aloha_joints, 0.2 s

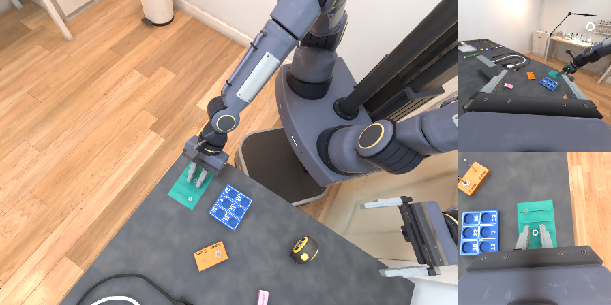R joints -47 58 -24 93 47 13 125, 531 125 803, 40 39 -83, 70 -72 0, 20. L joints 52 -16 -48 139 63 88 32, 223 376 1010, 97 -17 -15, -17 -99 1, 110. Torso joints 427. Camera 553 301 1444, -20 -34 -92, -96 26 11
[0.906, -0.271, -0.837, 2.428, 1.093, 1.530, 0.564, 1.00, -0.826, 1.017, -0.417, 1.615, 0.825, 0.231, 2.183, 0.18, 0.427]

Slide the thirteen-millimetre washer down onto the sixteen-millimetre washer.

[0.906, -0.271, -0.837, 2.429, 1.093, 1.530, 0.564, 1.00, -0.819, 1.021, -0.409, 1.615, 0.827, 0.223, 2.177, 0.18, 0.427]
